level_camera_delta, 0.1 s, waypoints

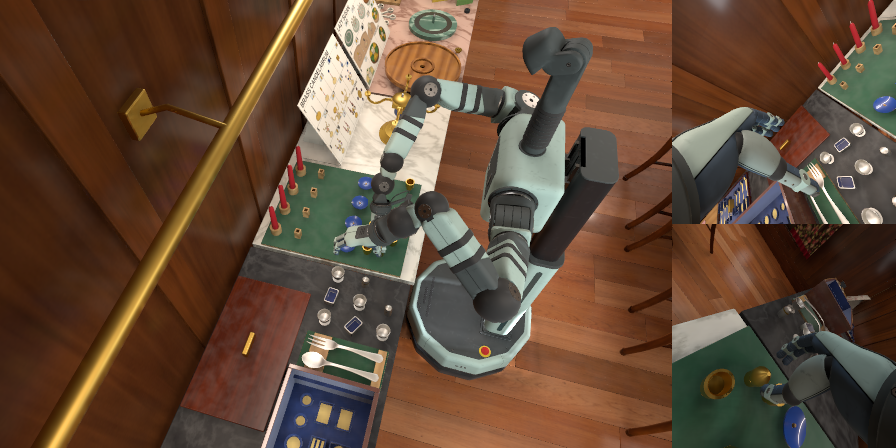R 116 1263 778, 0 100 1, -12 1 -99, 41, tips 12 13 105, 20 66 105, 5 66 105, -8 34 55. L 35 990 590, 0 100 0, 96 0 -27, 81, tips 13 10 103, 18 -89 104, 3 -89 105, -11 -90 102. Base. Camera 1344, -2 83 56, 100 2 0

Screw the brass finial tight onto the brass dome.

R500506500500501500499t500500500i500500500m500499499r499500500 L500500500500501500500 B500500500
